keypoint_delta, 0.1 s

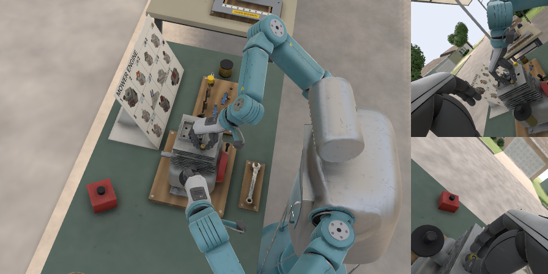R 94 1146 798, 0 100 0, -97 0 25, 13, tips 16 33 125, 21 60 126, 4 62 126. L 62 1042 565, -8 94 33, 22 34 -91, 82, tips 15 2 125, 21 -96 126, 4 -96 125. Base. Camera 2169, 7 81 58, 100 -9 0

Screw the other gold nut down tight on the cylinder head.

R501500501504500516496500482t499500500i500500500m500501500 L500500500t500500500i500500500m500499500 B500500500
